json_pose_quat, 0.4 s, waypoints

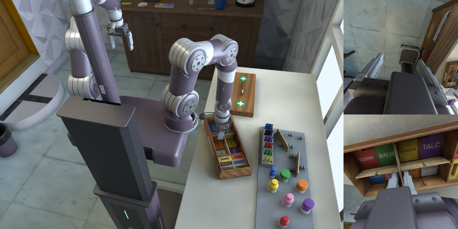R 251 -322 50, 0 1 -100, -92 -39 0, 19. L 493 244 338, 0 0 -100, 0 -100 0, 94. Base. Camera -572 -387 1045, 65 24 -72, 28 -96 -7
{"right": {"position": [0.251, -0.322, 0.050], "rotation": [0.004, -0.833, 0.553, 0.004], "gripper": 0.019}, "left": {"position": [0.493, 0.244, 0.338], "rotation": [0.000, -1.000, 0.000, 0.001], "gripper": 0.094}, "base": [0.000, 0.000, 0.000]}

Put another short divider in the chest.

{"right": {"position": [0.257, -0.347, 0.094], "rotation": [0.004, -0.795, 0.607, 0.003]}, "left": {"position": [0.492, 0.244, 0.338], "rotation": [0.000, -1.000, 0.000, 0.000]}}
